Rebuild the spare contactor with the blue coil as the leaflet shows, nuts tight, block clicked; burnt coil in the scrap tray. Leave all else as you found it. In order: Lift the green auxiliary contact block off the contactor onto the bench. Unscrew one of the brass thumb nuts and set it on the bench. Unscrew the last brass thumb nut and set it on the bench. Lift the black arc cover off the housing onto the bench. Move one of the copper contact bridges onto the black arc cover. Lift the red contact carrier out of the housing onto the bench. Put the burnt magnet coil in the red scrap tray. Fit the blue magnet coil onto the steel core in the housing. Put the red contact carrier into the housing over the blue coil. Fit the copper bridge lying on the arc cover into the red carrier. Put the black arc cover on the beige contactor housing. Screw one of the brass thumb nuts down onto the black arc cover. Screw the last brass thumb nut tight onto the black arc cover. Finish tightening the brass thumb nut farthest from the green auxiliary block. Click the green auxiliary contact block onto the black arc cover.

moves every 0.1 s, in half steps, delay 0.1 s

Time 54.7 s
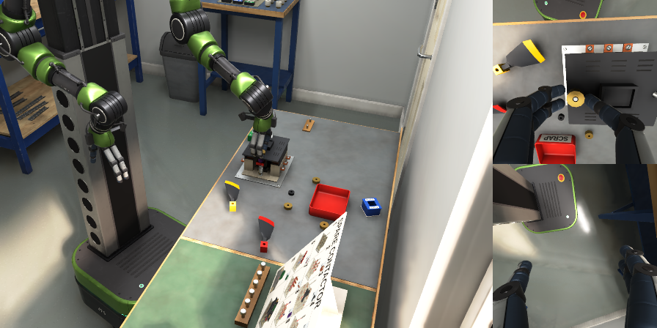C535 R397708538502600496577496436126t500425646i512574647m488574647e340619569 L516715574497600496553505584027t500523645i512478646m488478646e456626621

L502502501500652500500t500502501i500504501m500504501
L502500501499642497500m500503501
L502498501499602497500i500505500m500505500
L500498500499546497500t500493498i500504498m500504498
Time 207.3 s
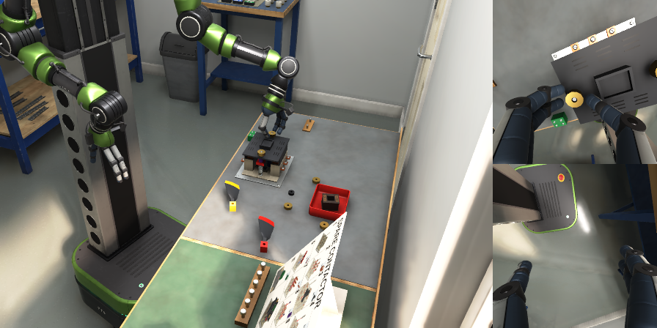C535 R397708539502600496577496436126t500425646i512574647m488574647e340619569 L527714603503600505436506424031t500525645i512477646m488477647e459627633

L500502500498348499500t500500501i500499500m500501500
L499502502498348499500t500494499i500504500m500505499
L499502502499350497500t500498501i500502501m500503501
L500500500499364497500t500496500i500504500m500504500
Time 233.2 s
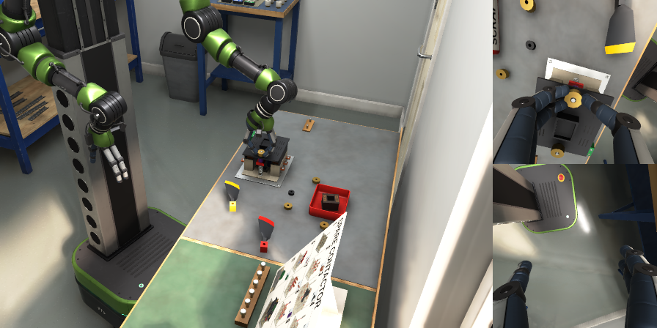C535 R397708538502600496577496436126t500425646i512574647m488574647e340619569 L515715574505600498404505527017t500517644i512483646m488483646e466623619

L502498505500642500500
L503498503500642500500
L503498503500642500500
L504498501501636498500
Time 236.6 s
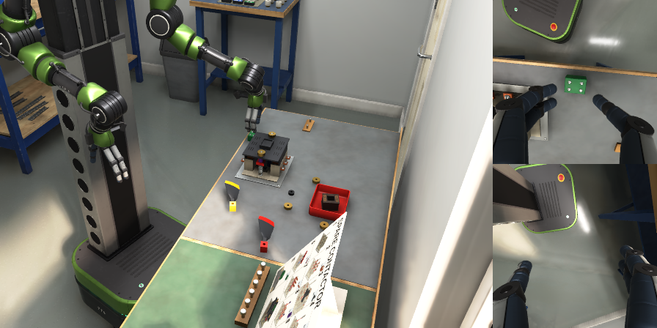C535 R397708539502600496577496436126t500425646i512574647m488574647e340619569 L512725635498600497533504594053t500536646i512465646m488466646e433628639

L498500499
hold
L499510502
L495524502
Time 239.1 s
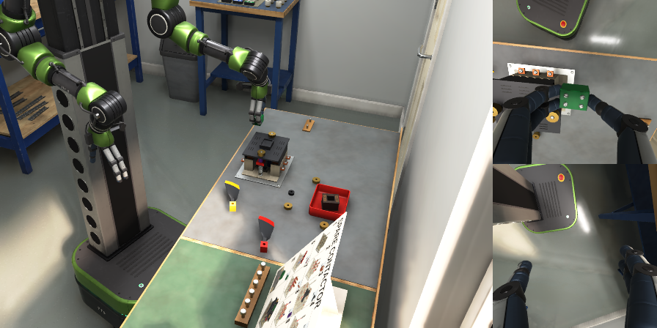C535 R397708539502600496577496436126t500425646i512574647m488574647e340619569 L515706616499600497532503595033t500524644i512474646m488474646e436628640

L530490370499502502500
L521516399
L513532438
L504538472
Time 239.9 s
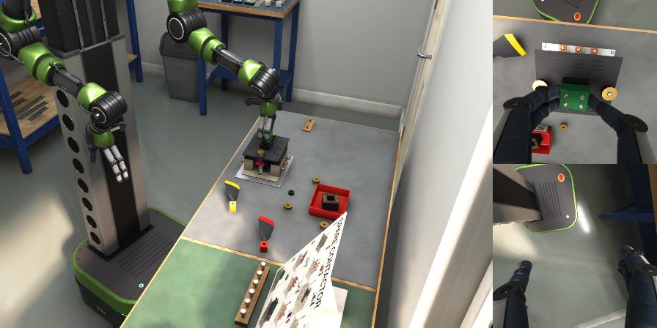C535 R397708538502600496577496436126t500425646i512574647m488574647e340619569 L521708589499600497533503594033t500524644i512474646m488474646e453627627

hold
hold
L501506503498500499500
L501512503496500500500
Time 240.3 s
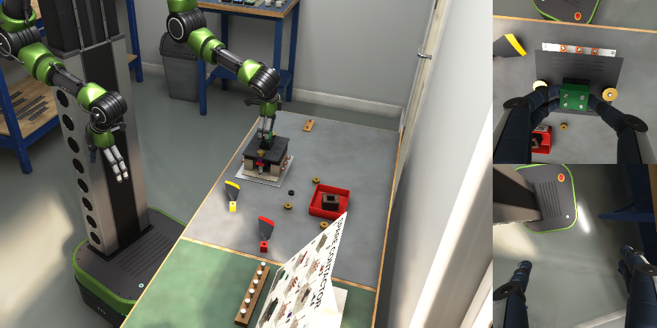C535 R397708538502600496577496436126t500425646i512574647m488574647e340619569 L521708589499600497533504594033t500524644i512474646m488474646e453627628

L501514503t500467484m500530488
L502512501
L499512502498500499500
L499512502
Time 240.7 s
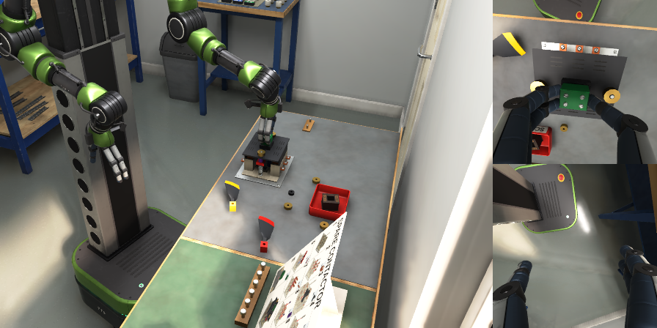C535 R397708538502600496577496436126t500425646i512574647m488574647e340619569 L522710589498600495533505594033t500524644i512474646m488474646e453627628

L497516501
L500518500
L497524501
L497530501
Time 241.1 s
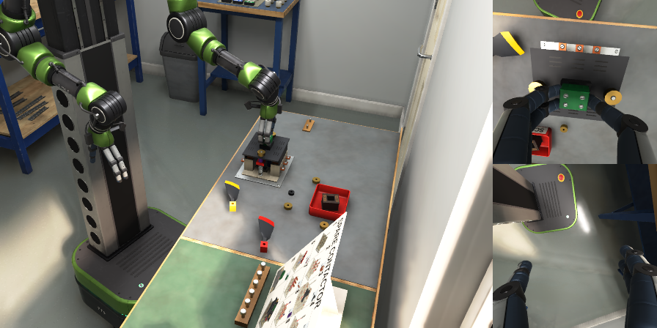C535 R397708539503600496577496436126t500425646i512574647m488574647e340619569 L522712589499600494533506594033t500524643i512474646m488474646e454627627

Lm500529489
hold
L499528502
hold
hold
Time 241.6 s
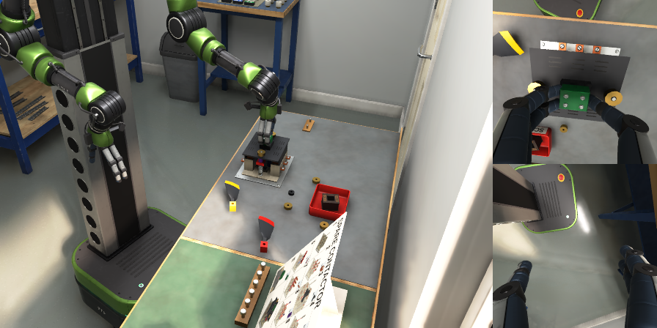C535 R396708539503600496577495436126t500425646i512574647m488574647e340619569 L522712589499600494533506594033t500524643i512474646m488474645e454627627

L499518502
L497510501
L498502499
L498494499
hold
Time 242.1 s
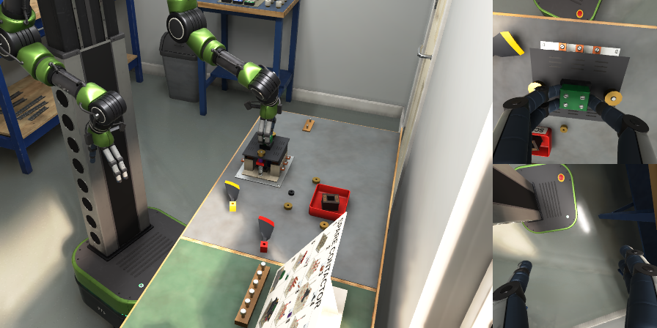C535 R397708539502600496577496436126t500425646i512574647m488574647e340619569 L522712589499600494533506594033t500524643i512474646m488474646e453627628

hold
hold
hold
L500496500500498500500t500482494i500515496m500515496
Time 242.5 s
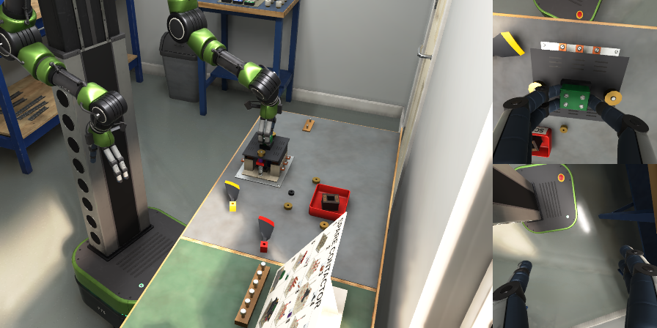C535 R397708538502600496577496436126t500425646i512574647m488574647e340619569 L522711589499600494533506594033t500525643i512474646m488474646e453627628

Lt500499500i500501500m500501500
Lt500501500i500499500m500499500
L499494502t500502500i500498500m500498500
L499478502t500503500i500497500m500497500
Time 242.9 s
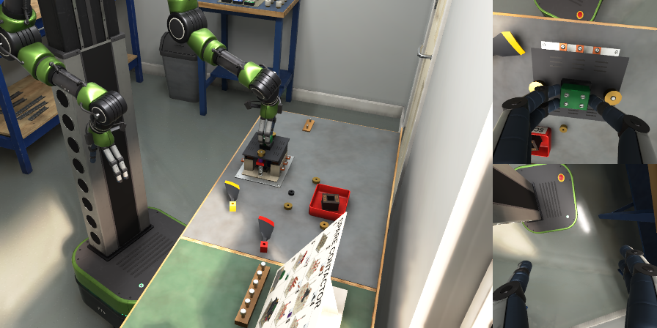C535 R397708538502600496577496436126t500425646i512574647m488574647e340619569 L522711589498600494532506594038t500527644i512472646m488472646e453627627

L495456502t500506500i500493500m500494500
L480432507t500507501m500494500
L460416515t500505501i500496500m500496500
L432422526t500511501i500490500m500490500
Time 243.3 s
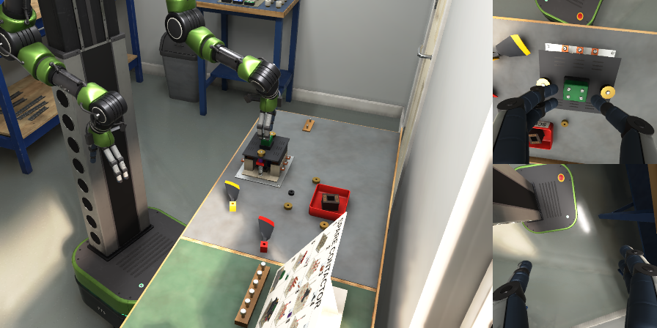C535 R397708538502600496577496436126t500425646i512574647m488574647e340619569 L520703590499600494532506594050t500533645i512467646m488467646e451628629

L413436531500502500500t500512500i500488500m500488500
L416460530t500510500
L436476523i500495500
L461490513
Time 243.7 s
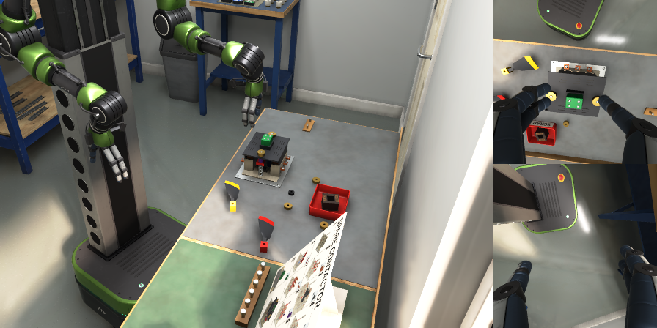C535 R397708539502600496577496436126t500425646i512574647m488574647e340619569 L508693594499600494533506594072t500545645i512456646m488456646e440628638

L480496507
hold
hold
hold
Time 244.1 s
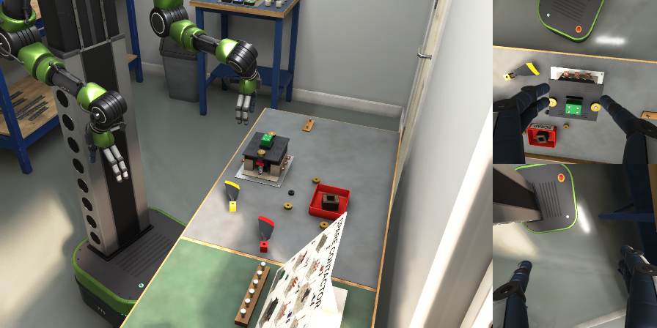C535 R397708538502600496577496436126t500425646i512574647m488574647e340619569 L504692596499600494533506594074t500546645i512455647m488455646e437628642

hold
hold
hold
hold
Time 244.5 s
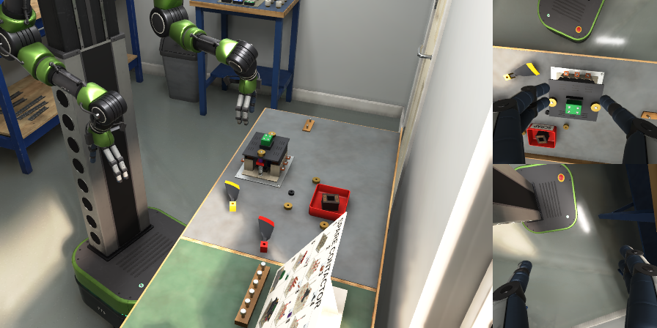C535 R397708539502600496577496436126t500425646i512574647m488574647e340619569 L504692596499600494533506594074t500546645i512455647m488455646e437628642

hold
hold
hold
hold
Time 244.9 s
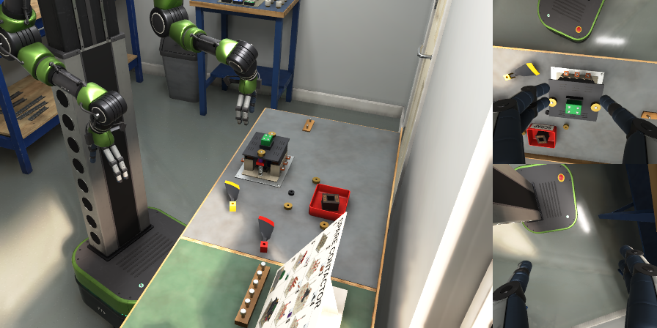C535 R397708539502600496577496436126t500425646i512574647m488574647e340619569 L504692596499600494533506594074t500546645i512455647m488455646e437628642

done
